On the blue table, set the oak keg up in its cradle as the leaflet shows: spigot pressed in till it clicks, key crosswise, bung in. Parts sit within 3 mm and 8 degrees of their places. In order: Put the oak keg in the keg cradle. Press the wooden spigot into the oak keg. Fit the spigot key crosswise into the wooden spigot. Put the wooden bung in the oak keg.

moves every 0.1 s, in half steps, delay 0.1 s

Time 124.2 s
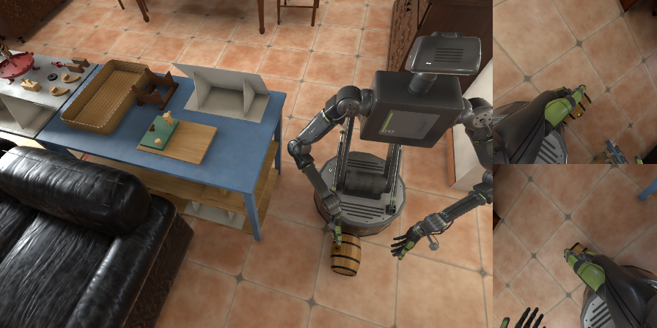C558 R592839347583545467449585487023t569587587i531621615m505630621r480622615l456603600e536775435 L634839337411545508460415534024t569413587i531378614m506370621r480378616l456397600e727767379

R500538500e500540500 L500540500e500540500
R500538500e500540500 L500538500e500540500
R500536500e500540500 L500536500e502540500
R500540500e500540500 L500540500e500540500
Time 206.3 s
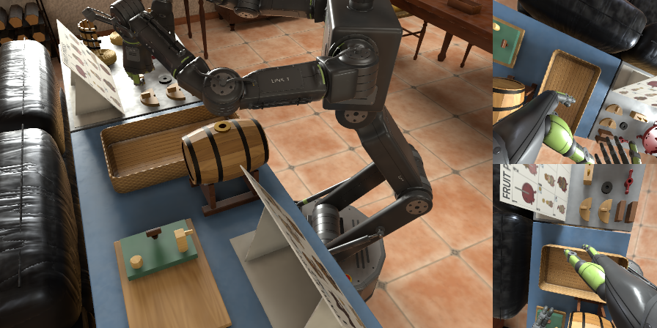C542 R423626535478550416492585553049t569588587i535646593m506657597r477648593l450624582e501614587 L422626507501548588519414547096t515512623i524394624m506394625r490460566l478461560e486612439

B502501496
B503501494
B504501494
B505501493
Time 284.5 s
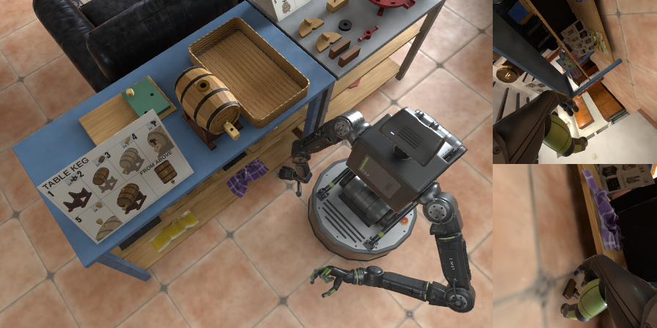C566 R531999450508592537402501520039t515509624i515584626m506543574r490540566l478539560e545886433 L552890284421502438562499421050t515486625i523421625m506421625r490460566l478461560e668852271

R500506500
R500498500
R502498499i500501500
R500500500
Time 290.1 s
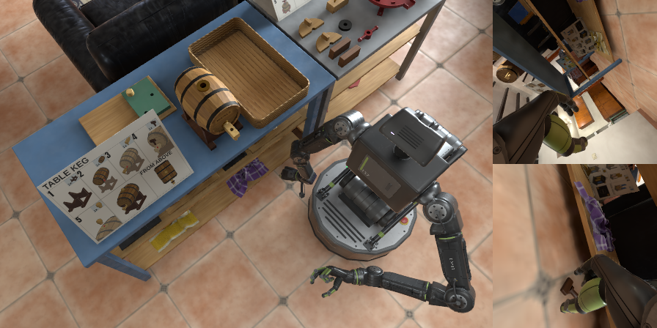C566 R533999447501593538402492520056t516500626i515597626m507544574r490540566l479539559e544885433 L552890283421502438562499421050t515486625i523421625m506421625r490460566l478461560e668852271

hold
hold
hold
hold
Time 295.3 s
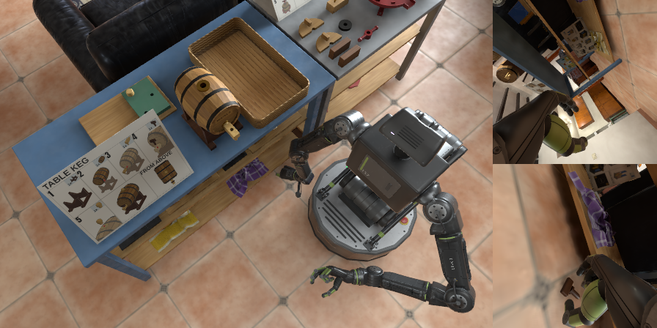C566 R532999448507594534405496531032t516515613i515581615m507544574r490540566l479539559e542884434 L552890284421502438562499421050t515486625i523421625m506421625r490460566l478461560e668852271

R496502502497508499500t499502497i500495495m500500499r500500499l500501499
R497500504497508499500t500501496i500500497m500500501r500499500l500500501
R495500503497510499500t500501500i500499499m499500500l500500501
R496500502496510497500t500503501i500497499m500500498r500500498l500500499
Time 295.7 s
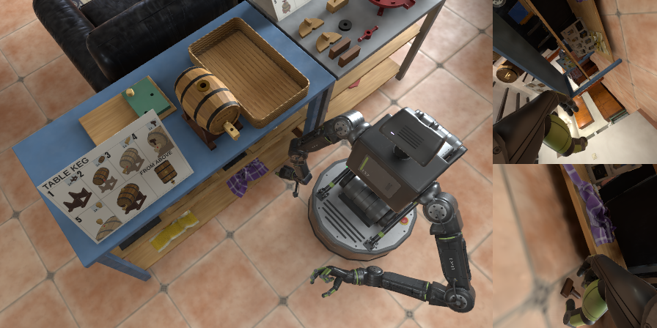C566 R531999449510594531408497538030t515515609i516578608m506543574r490540566l479539560e542884434 L552890284421502438562499421050t515486625i523421625m506421625r490460566l478461560e668852271

R497500504496508497500t500499501i500500499m500500501r500501500l501500500
R497502504497508499500t500502499i500498499m500500499r500501499l500500499
R496502502499508498500t501499496i500503499m500500501r500500502l500500501
R496500502499508498500i500502500
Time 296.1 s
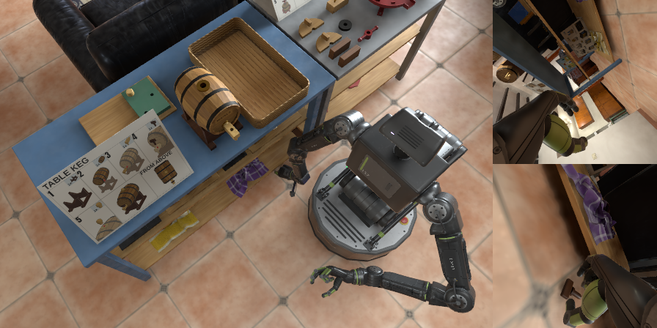C566 R531999449513595529410499544028t516516609i516576607m506544573r490541565l479539559e541884435 L552890284421502438562499421050t515486625i523421625m506421625r490460566l478461560e668852271

Rt500499498m500500501
hold
R500500500
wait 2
R504504503497498499500
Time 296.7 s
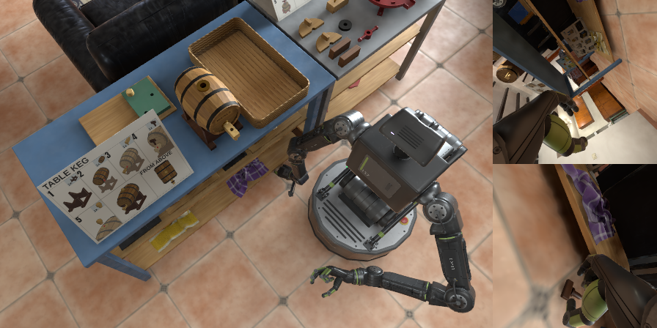C566 R530999449514595528411500546030t516516607i516578607m506544574r490540566l479539560e541883435 L552890284421502438562499421050t515486625i523421625m506421625r490460566l478461560e668852271

R504508505496498500500
R503508505496496502500
R502508504496496502500
R503508505496496502500
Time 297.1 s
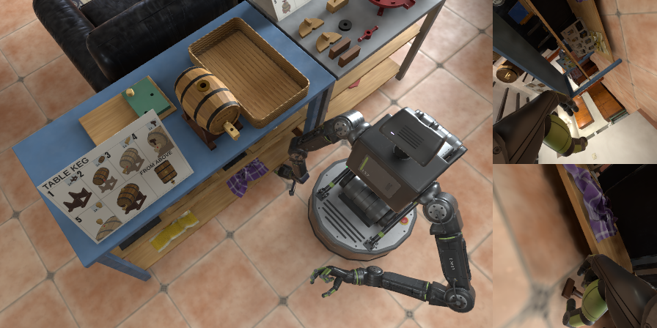C566 R531999450513596526410500544030t516516607i516578607m506544574r490540566l479539560e543885436 L552890284421502438562499421050t515486625i523421625m506421625r490460566l478461560e668852271

R504510505496496502500
R502510504
R502510504498498501500
R501510502
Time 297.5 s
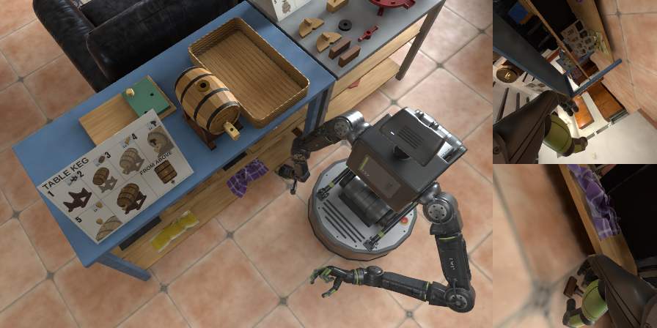C566 R531999451511596524409500541030t516516607i516578607m506544574r490540566l479539560e546886436 L552890284421502438562499421050t515486625i523421625m506421625r490460566l478461560e668852271

R500510500
R500508500
R501506502
R500506500
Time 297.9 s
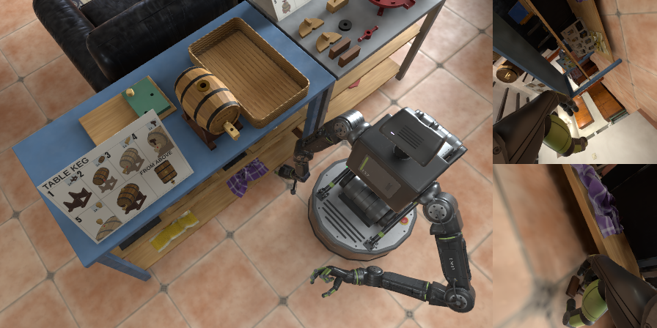C566 R531999451511597523409500541030t516516607i516578607m506544574r490540566l479539560e550888435 L552890284421502438562499421050t515486625i523421625m506421625r490460566l478461560e668852271

R500506500
R500506500
R502504499
R502498499
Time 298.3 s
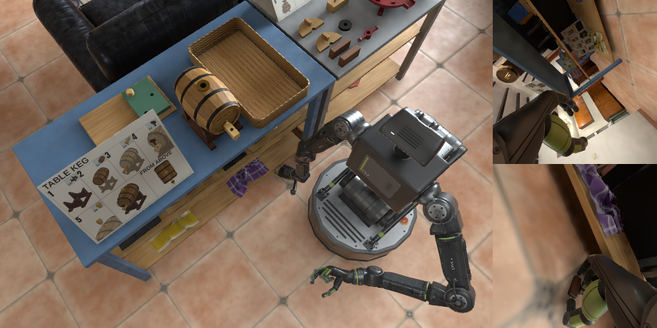C566 R531999451510597524409500541030t516516607i516577606m506544574r490540566l479539560e552889434 L552890283421502438562500421050t515486625i523421625m506421625r490460566l478461560e668852271

hold
Ri499501501
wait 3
Rt501504499i501495500
hold
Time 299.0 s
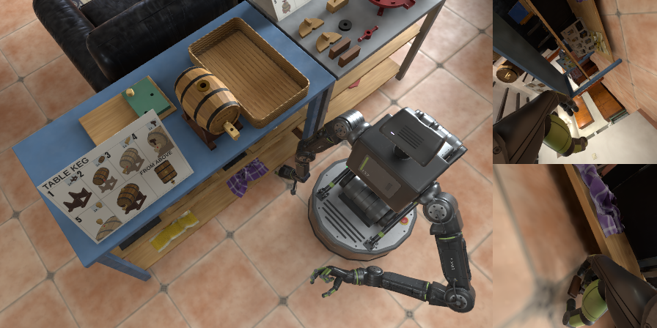C566 R531999451511597524409500541029t516516607i516578607m506544574r490540566l479539560e551889435 L552890284421502438562499421050t515486625i523421625m506421625r490460566l478461560e668852271

hold
Rt500504500i500495500
Ri500495500
Rt500501500i500500501
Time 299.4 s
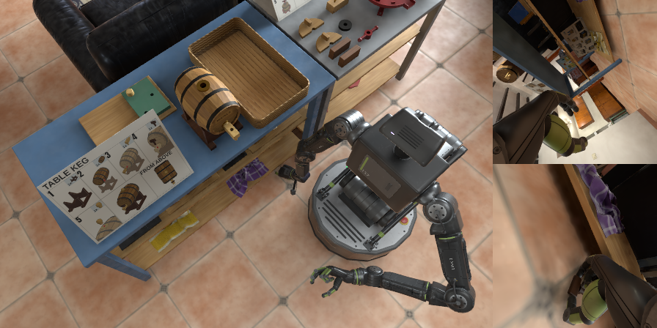C566 R531999451511597524409500541023t516520607i517573608m506544574r490540566l479539560e551889435 L552890284421502438562499421050t515486625i523421625m506421625r490460566l478461560e668852271

Ri500498499m500500499r500500499l500500499
Rt500502499i500497499m500500497r500500497l501500497
R500502500
Rt501504499i501495499m500500497r500500497
Rm500500497r500500497l500500498
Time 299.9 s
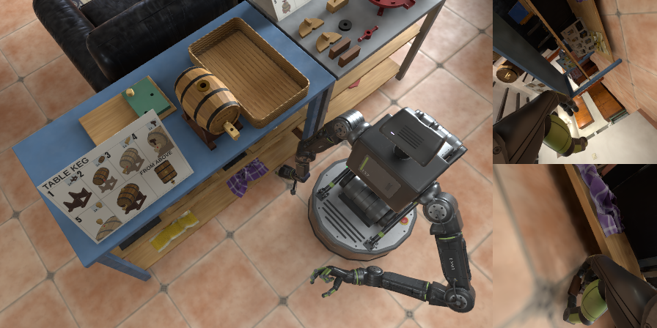C566 R531999451511597524409500541022t516521606i517572607m506544571r490540563l479539557e551889434 L552890283421502438562500421050t515486625i523421625m506421625r490460566l478461560e668852271

Rm500500497l500500498
Rt500503499m500500497r500500497l500501498
Rm500500497r500500497l501501498
hold
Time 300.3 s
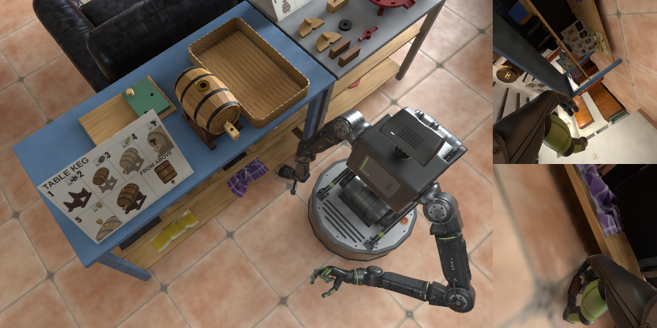C566 R531999451511597524409500541021t517521606i517572607m506544567r490540559l479540554e551889435 L552890283421502438562499421050t515486625i523421625m506421625r490460566l478461560e668852271

Rm500501498r500501498l500501498
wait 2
R500494500m500500499r500501499
R501488497
R499484498
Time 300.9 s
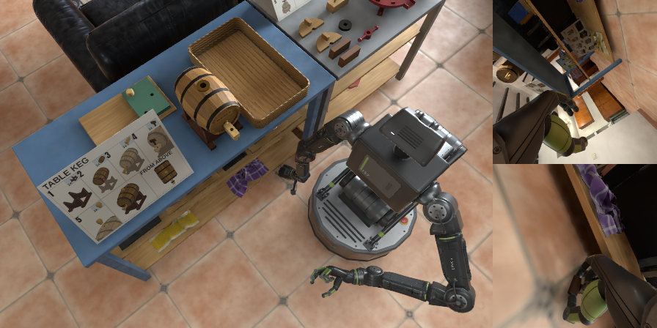C566 R531999451511597523409500541022t517521606i517572607m506545565r490541558l479541552e549888435 L552890284421502438562499421050t515486625i523421625m506421625r490460566l478461560e668852271

R500484500
R498484501t499502500i500497500m500500501
R498482501t499501500m500500502r499500501l500500501
R498480501i500497499r500500502l500500502
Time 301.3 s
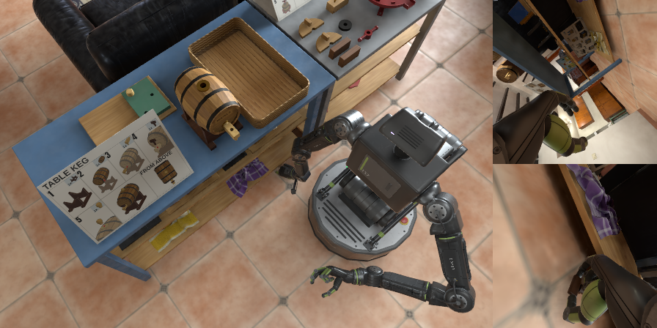C566 R531999451511597523409500541022t517521606i517572608m506544565r490542557l479541552e544885437 L552890284421502438562499421050t515486625i523421625m506421625r490460566l478461560e668852271

R500482500m500499502
R499482498r500500502l501499501
R500482500
R500480500
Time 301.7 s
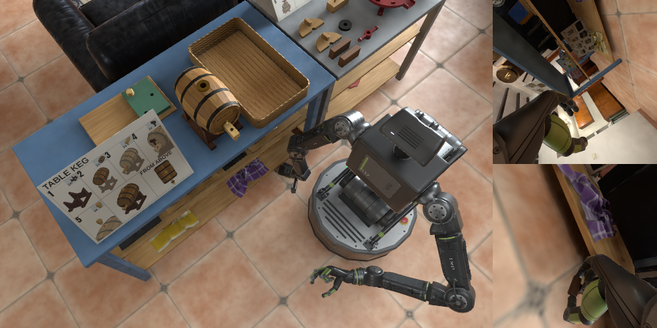C566 R531999451511597524409500541022t516521607i517572608m506544567r490541560l479540554e539882438 L552890284421502438562499421050t515486625i523421625m506421625r490460566l478461560e668852271

R500482500
R500490500
hold
hold
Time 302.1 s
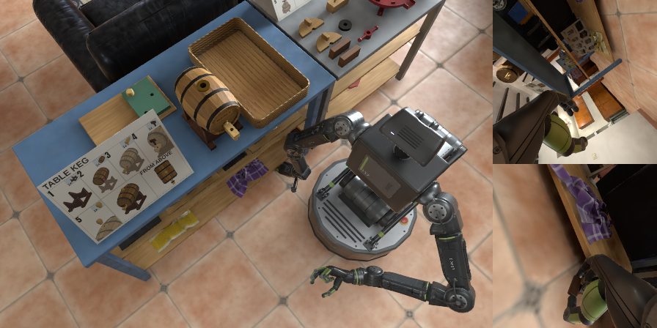C566 R531999451511597524409500541022t516521607i517572608m506543567r490541560l479540554e537880439 L552890284421502438562499421050t515486625i523421625m506421625r490460566l478461560e668852271

R498496490
R494492478502502499500
R488488466505504497500
R485486454506504495500
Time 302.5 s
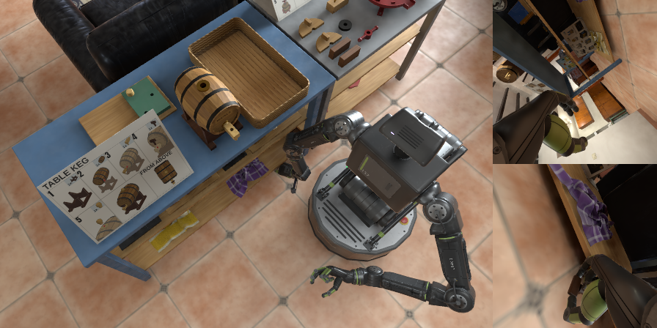C566 R530998448512596525409500542022t516521607i517572608m506543567r490541560l479540554e535879437 L552890284421502438562499421050t515486625i523421625m506421625r490460566l478461560e668852271

R484484446508506494500
R483482444508506494500
R485482443508506494500
R490480445510508493500
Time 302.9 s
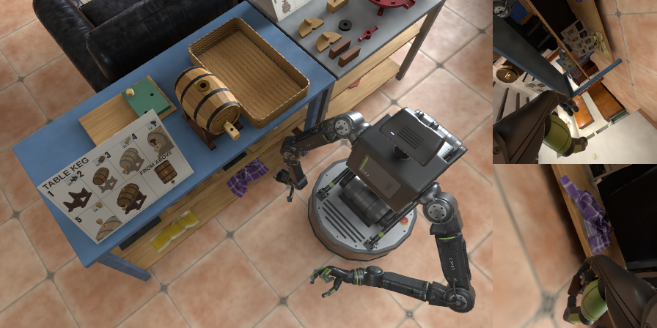C566 R527995436517594529411502546022t516521607i517572608m506543567r490541560l479540554e532877431 L552890283421502438562499421050t515486625i523421625m506421625r490460566l478461560e668852271

R497478442515510491500
R507478439518512487500
R516478440522516485500
R519476441524516485500
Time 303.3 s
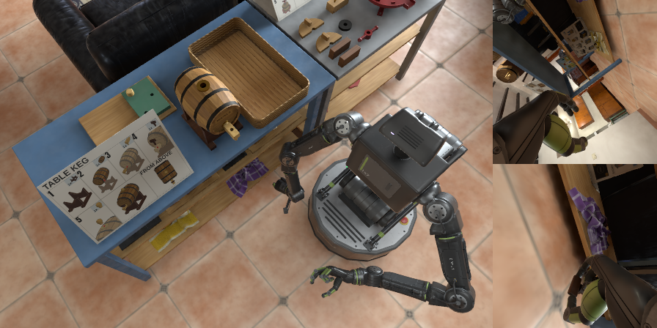C566 R528990424528588538416503554022t516521607i517572608m506543567r490541560l479540554e532877420 L552890283421502438562499421050t515486625i523421625m506421625r490460566l478461560e668852271

R519478442524516485500
R518478445522516485500
R515484457516512488500
R510490473510508493500
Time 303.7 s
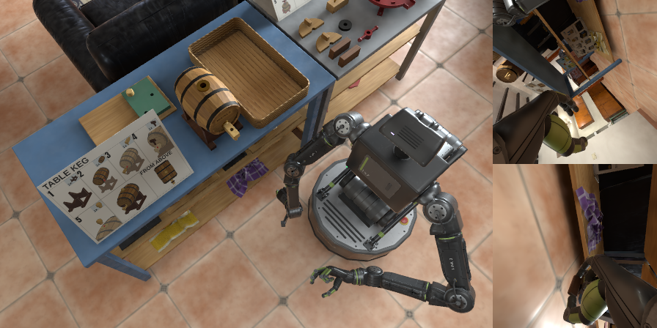C566 R534984411543577547424503565022t516521607i517572608m506543567r490541560l479540554e539880408 L552890283421502438562500421050t515486625i523421625m506421625r490460566l478461560e668852271

R506494489505504496500
hold
hold
hold
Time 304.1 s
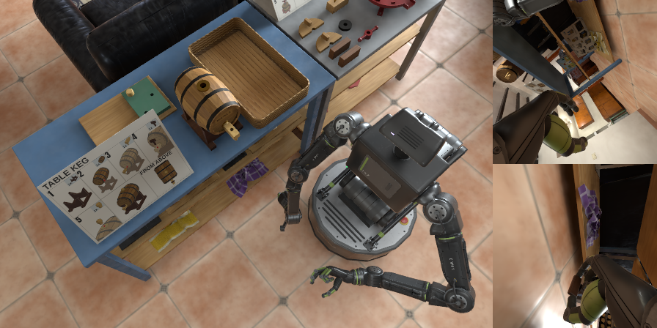C566 R535983409547574548426503567022t516521607i517572608m506543567r490541560l479540554e540880406 L552890283421502438562500421050t515486625i523421625m506421625r490460566l478461560e668852271

hold
hold
R498500501
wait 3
R500498500
R500492500e500494500 L500492500
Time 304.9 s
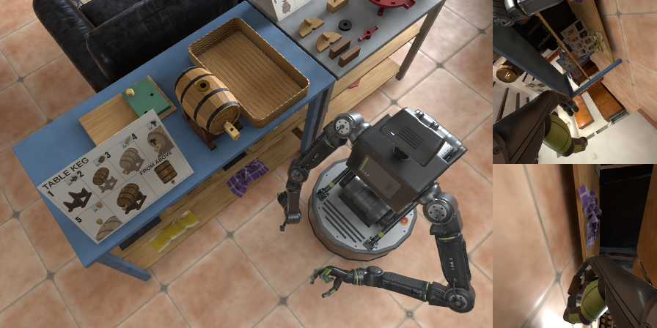C566 R535983409547574548426503567022t516521607i517572608m506543567r490541560l479540554e540880406 L552890283421502438562500421050t515486625i523421625m506421625r490460566l478461560e668852271

R498486501e502488499 L500486500e500486500
R500480500e502482499 L500480500e500480500
R503476501e502476499 L498474501e500476500
R501468502e502468499 L498466501e500470500
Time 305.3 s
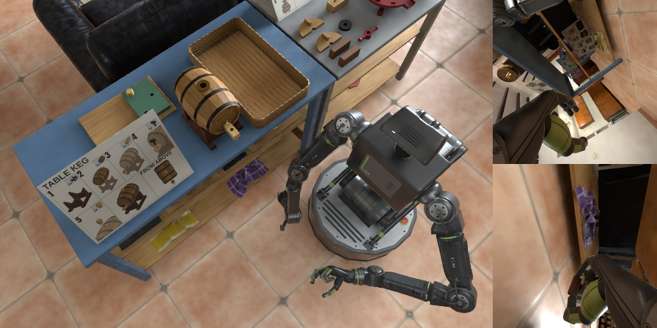C566 R535979409547574548426503567022t516521607i517572608m506543567r490541560l479540554e540876406 L552885283421502438562500421050t515486625i523421625m506421625r490460566l478461560e668847271

R498462501e502464499 L501462502e500464500
R498456501e498458501 L501458502e500458500
R500452500e494454501 L500452500e499456498
R500446500e486450504 L498444501e501452497
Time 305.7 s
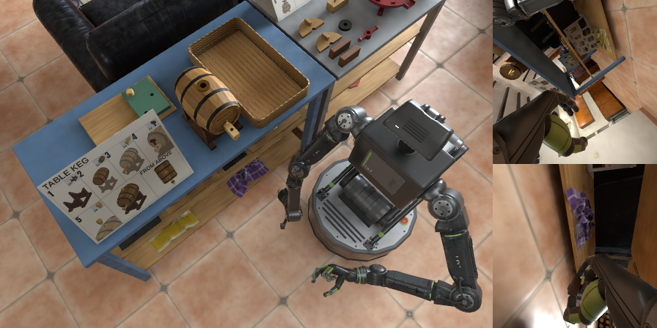C566 R535969409547574548426503567022t516521607i517572608m506543567r490541560l479540554e539867407 L552876283421502438562500421050t515486625i523421625m506421625r490460566l478461560e668838271

R500450500e491454504 L498450501e502456499
R500454500e496458502 L500454500e502458499
R500458500e500460500 L501458502e500460500
R498458501e502460499 L500456500e500458500
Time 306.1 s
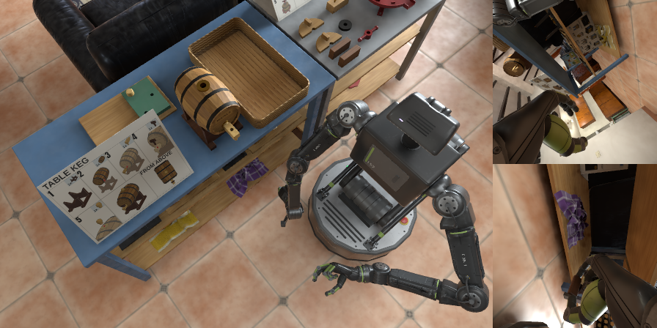C566 R535959409547574548426503567022t516521607i517572608m506543567r490541560l479540554e538857407 L552866283421502438562499421050t515486625i523421625m506421625r490460566l478461560e668829271

R500458500e502460499 L500458500e500458500
R500458500e499458498 L500458500e500458500
R500460500e501460497 L500458500e500460500
R500458500e500460500 L501458502e500460500
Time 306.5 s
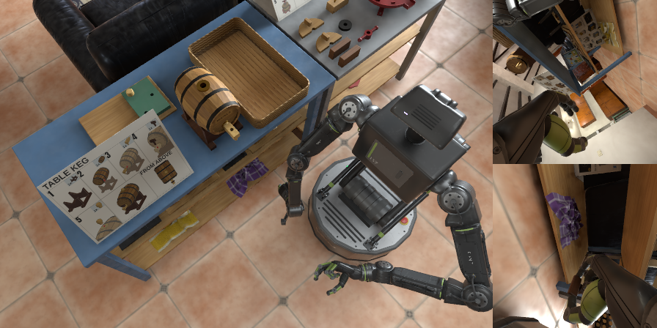C566 R535950409547574548426503567022t516521607i517572608m506543567r490541560l479540554e538847407 L552856283421502438562500421050t515486625i523421625m506421625r490460566l478461560e668819271

R501458502e502460499 L501460502e500460500
R500456500e502458499 L498456501e500458500
R500456500e500458500 L498454501e500458500
R500458500e500458500 L501456502e500458500
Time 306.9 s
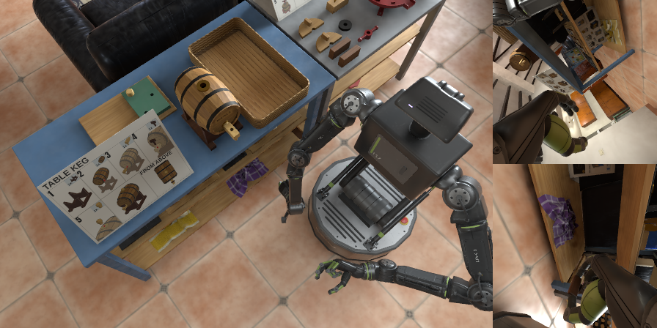C566 R535940409547574548426503567022t516521607i517572608m506543567r490541560l479540554e538838407 L552847283421502438562500421050t515486625i523421625m506421625r490460566l478461560e668810271

R498460501e502462499 L501458502e500460500
R501460502e504462498 L500460500e500460500
R501456502e500458500 L498456501e500458500
R500458500e502458499 L498458501e498458501
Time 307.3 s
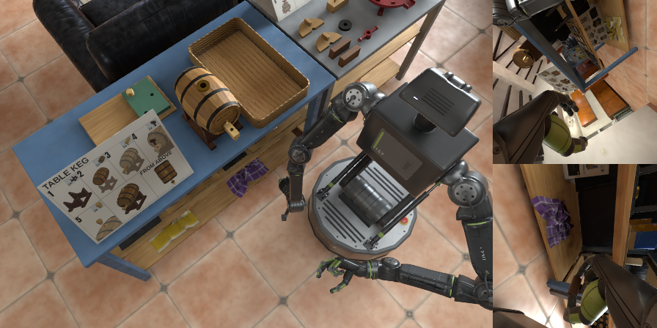C566 R535931409547574548426503567022t516521607i517572608m506543567r490541560l479540554e538829407 L552838283421502438562499421050t515486625i523421625m506421625r490460566l478461560e668801271

R500456500e499458498 L501456502e500458500
R500458500t501502499m500500501e502460499 L501456502e500458500
R500456500e500458500 L501456502e500458500
R500456500e498458501 L500454500e500458500
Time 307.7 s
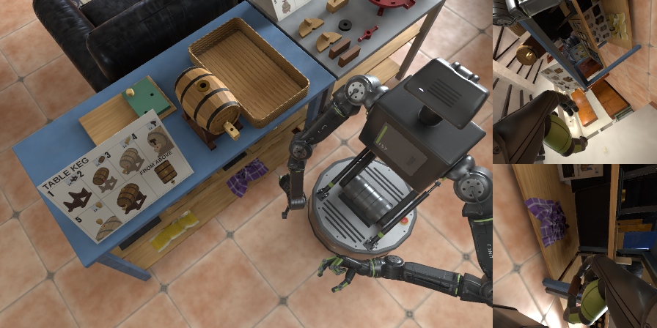C566 R535922409547574548426503567022t517521606i517572608m506543568r490541560l479540554e538820407 L552829283421502438562500421050t515486625i523421625m506421625r490460566l478461560e668791271

R500458500e500460500 L500456500e500460500
R501458502e500460500 L499456503e500460500
R501460502e504460498 L499460503e498460501
R498456501e500458500 L501456502e500458500
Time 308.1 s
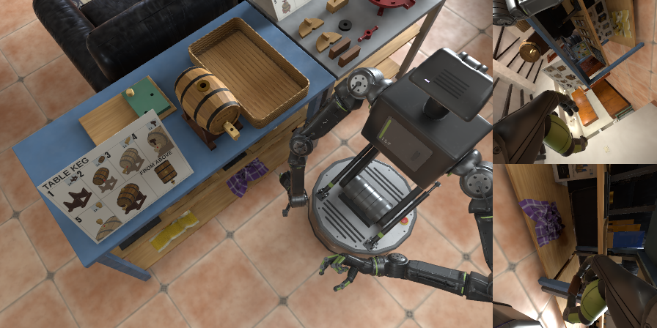C566 R535913409547574548426503567022t517521606i517572608m506543568r490541560l479540554e538810407 L552819283421502438562500421050t515486625i523421625m506421625r490460566l478461560e668782271

R500456500e500458500 L501456502e500456500
R500458500e501460497 L501458502e500458500
R501458502e499458498 L500456500e500458500
R501456502e498458501 L500456500e500458500
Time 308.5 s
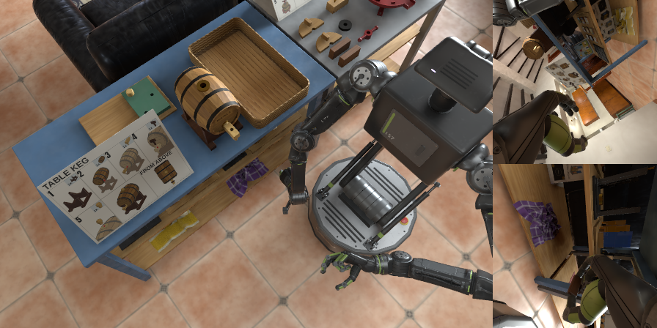C566 R535904409547574548426503567022t517521606i517572608m506543568r490541560l479540554e538801407 L552810283421502438562500421050t515486625i523421625m506421625r490460566l478461560e668773271

R500456500e500458500 L501456502e500458500
R500458500e502460499 L501456502e500460500
R501458502e502460499 L501456502e500460500
R501458502e502460499 L501456502e500458500
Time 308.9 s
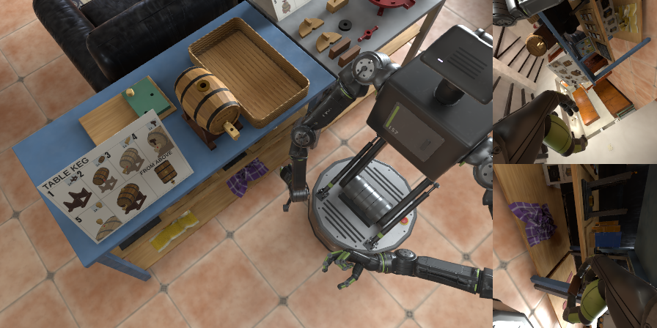C566 R535894409547574548426503567022t517521606i517572608m506543568r490541560l479540554e538792407 L552801283421502438562500421050t515486625i523421625m506421625r490460566l478461560e668764271

R501458502e502460499 L501458502e498460501
R500462500e505462497 L499462503e498460501
R500466500e513466494 L499466503e496464502
R501472502e515472493 L501472502e498468501
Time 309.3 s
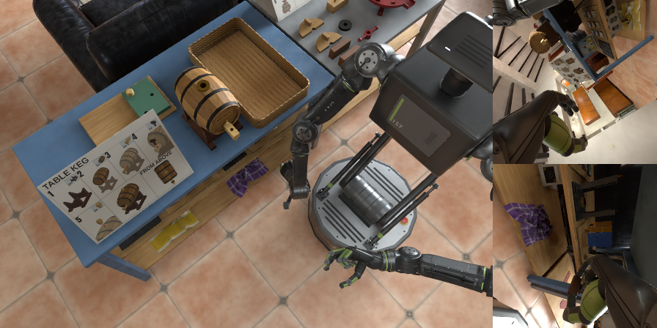C566 R535886409547574548426503567022t517521606i517572608m506543568r490541560l479540554e539783407 L552793283421502438562500421050t515486625i523421625m506421625r490460566l478461560e668755271

R501480502e507480497 L501478502e500478500
R501488502e500490500 L502486504e500488500
R501492502 L502490504
L501494502
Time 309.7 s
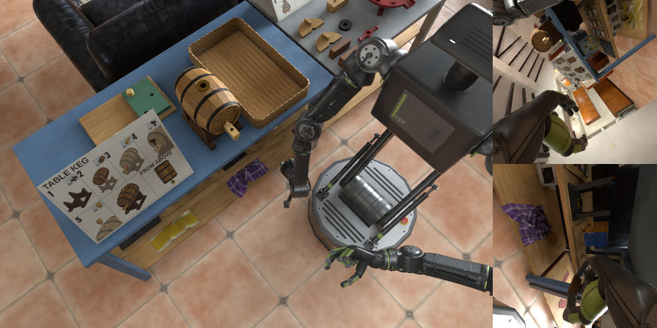C566 R535883409547574548426503567022t517521606i517572608m506543568r490541560l479540554e540780406 L552790283421502438562500421050t515486625i523421625m506421625r490460566l478461560e668752271

hold
hold
R491480491497500499500 L502494508503502501500
R482456480493500499500 L505492515
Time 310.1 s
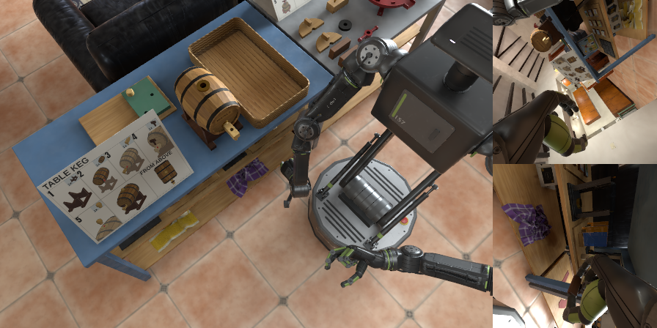C566 R534882408547574548426504567022t517521606i517572608m506543568r490541560l479540554e538779407 L552790284421502439561500421050t515486625i523421625m506421625r490460566l478461560e668752271

R470428468490502498500 L507490523505504502500
R462406460488504497500 L508486532510506502500
R455396455485502496500 L510484535510508502500
R457398456485502496500t499502499i501496499 L512486534508506503500
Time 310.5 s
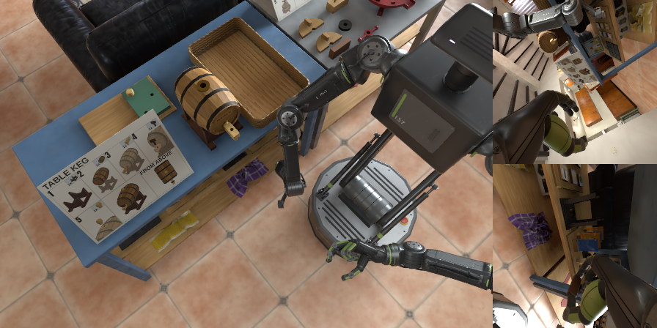C566 R526863400548578540426511567022t517521606i517572608m506543568r490541560l479540554e521765413 L553787290419504442558506419050t515486625i523421625m506421625r490460566l478461560e669751271

R469418466489502496500m500500499r500500499 L510488526508504503500
R478446477492502497500m500501498 L506490517505504502500
R490472489l500501499 L502494510
R498490496i500497499
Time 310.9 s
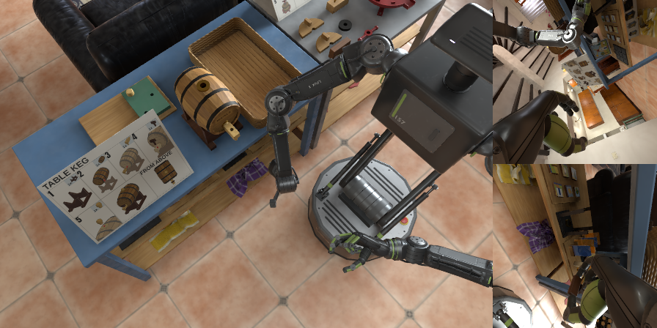C566 R521851394550579535427517567022t516521606i517572608m506544566r490541560l479540554e515756416 L555786294417506444556510418050t515486625i523421625m506421625r490460566l478461560e670751272

Rm500500501l500500501 L501498502
Rr500500501
Rt500501500
hold
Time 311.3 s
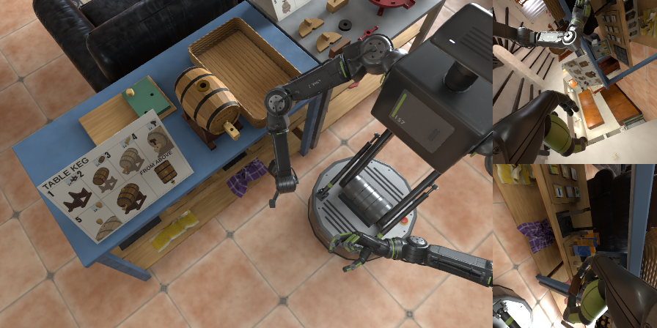C566 R521851394550579535428517567022t516521606i517572608m506544567r490541560l478540555e515756416 L555786294417506444556510418050t515486625i523421625m506421625r490460566l478461560e670751272

hold
R503496501 L500498500
hold
hold
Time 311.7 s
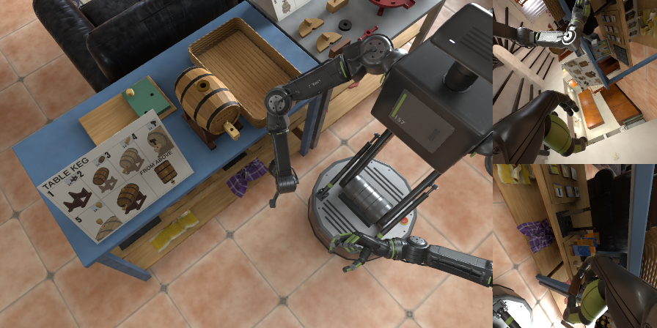C566 R522850394550579535428517567022t517521607i517572608m506544567r490541560l478540555e515756416 L555786294417506444556510418050t515486625i523421625m506421625r490460566l478461560e670751272

hold
Li500499500
Lt500506501i499492502m499510497
Lt500515501i496484501m499528479
Lt500522499i494478499m500533460
Lt501520498i494482497m500521461
